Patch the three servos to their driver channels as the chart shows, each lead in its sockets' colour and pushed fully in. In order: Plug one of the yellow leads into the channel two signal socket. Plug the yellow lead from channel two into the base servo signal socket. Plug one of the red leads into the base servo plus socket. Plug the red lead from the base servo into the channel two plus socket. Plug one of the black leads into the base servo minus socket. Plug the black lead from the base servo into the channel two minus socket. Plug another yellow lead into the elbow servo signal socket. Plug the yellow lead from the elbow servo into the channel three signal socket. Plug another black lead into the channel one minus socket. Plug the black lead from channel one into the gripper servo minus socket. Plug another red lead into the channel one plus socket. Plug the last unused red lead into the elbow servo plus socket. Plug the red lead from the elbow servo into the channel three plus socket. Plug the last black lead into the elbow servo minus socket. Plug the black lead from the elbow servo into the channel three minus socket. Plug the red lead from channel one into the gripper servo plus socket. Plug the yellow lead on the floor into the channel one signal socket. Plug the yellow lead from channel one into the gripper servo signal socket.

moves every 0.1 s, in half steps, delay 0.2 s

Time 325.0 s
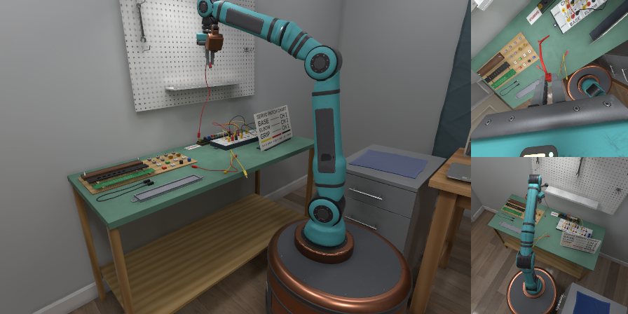C520 R469504587495599512593500536010

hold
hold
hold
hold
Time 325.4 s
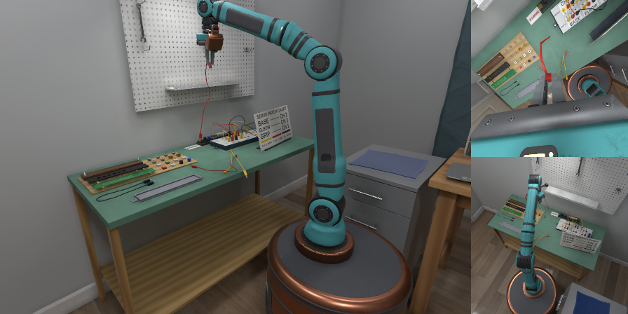C520 R469504587495599512593500536010

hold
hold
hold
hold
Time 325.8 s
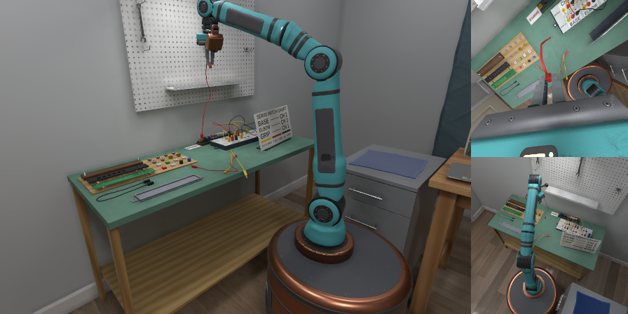C520 R469504587495599512593500536010

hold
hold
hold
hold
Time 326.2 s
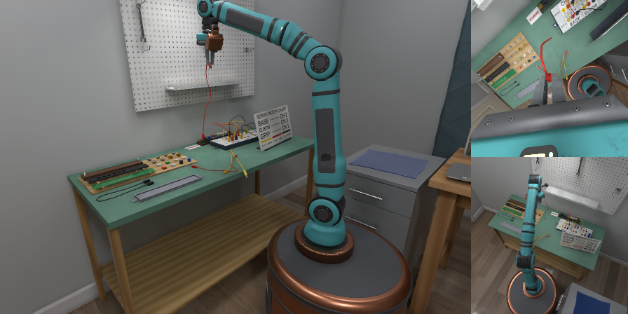C520 R469504587495599512593500536010

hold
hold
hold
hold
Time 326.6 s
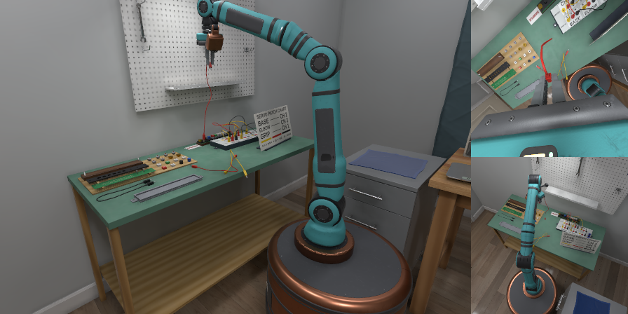C520 R469504587495599512593500536010

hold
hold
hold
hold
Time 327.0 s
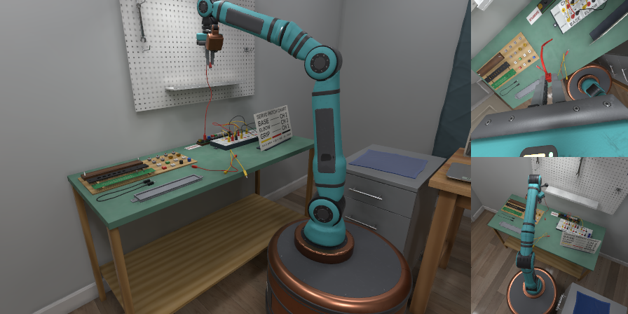C520 R469504587495599512593500536010

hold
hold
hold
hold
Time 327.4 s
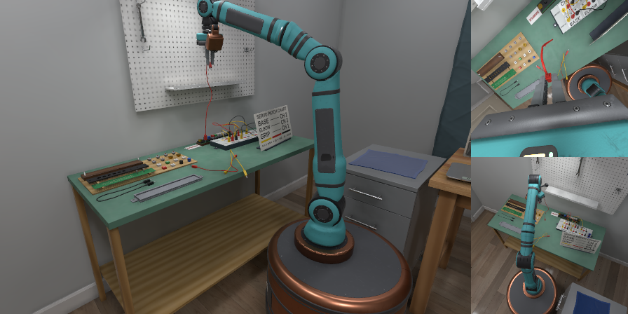C520 R469504587495599512593500536010

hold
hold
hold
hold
